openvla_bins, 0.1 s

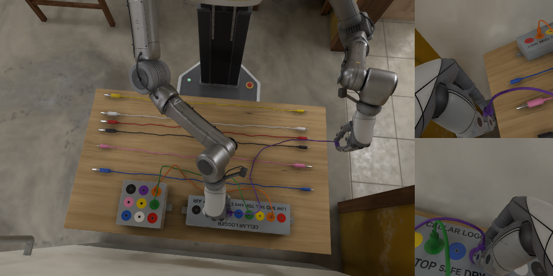R 67 246 950, 33 39 86, -26 91 -31, 0, tips 17 41 134, 17 62 135, 7 48 68, -11 46 60. L 435 18 946, -17 32 93, -8 -95 31, 2, tips 16 -37 135, 17 -64 136, 7 -47 70, -11 -46 63. Base. Camera 1045, -1 -31 -95

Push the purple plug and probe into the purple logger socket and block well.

128 128 124 128 128 128 0 128 128 128 128 128 128 128 128 128 128 128 128 128 128 128 128 128 128 0 128 128 128 128 128 128 128 128 128 128 128 128 128 128 128
